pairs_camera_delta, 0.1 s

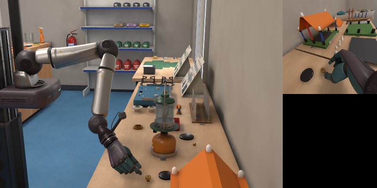R -10 278 1170, 71 68 21, 4 26 -96, 18, tips 15 24 124, 15 70 125, 7 44 74, -10 40 66, -21 40 59. Base. Camera 632, 0 -96 -27

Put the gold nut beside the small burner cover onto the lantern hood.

position x=+14 y=+15 z=+6 grip=+1 thumb thumb_x=+0 thumb_y=+0 thumb_z=+0 index index_x=+0 index_y=+0 index_z=+0 middle middle_x=+0 middle_y=+0 middle_z=+0 ring ring_x=+0 ring_y=+0 ring_z=+0 little little_x=+0 little_y=+0 little_z=+0 | base forward=+0 left=+0 turn_left=+0.0
